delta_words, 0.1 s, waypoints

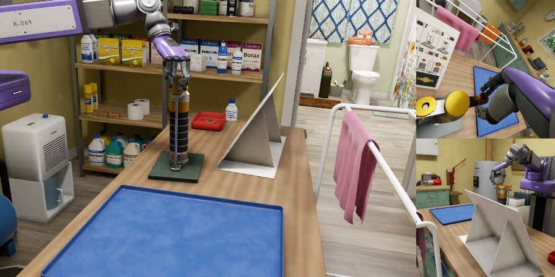R -78 218 1035, -1 100 0, 72 1 -69, 33, tips 15 23 122, 24 71 123, 6 71 123, -7 29 68, -17 31 58. Base. Camera 503, 2 34 94, 100 -5 0

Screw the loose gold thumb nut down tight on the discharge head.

R right 0 ccw 29 open 1t500499500i500501500m500501500r499502508l500501507 B500500500
